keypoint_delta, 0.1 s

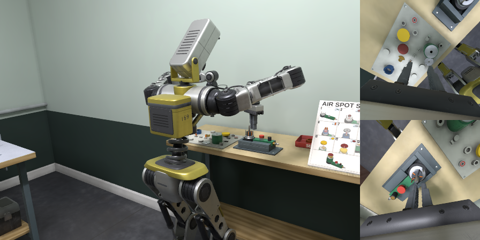R 359 433 1546, 0 100 0, -36 0 93, 10. L 162 379 1672, 0 100 0, -26 0 -96, 40. Base. Camera 536, -1 23 97, 100 6 0

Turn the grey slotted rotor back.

R500503499502501496498501504 B500500500
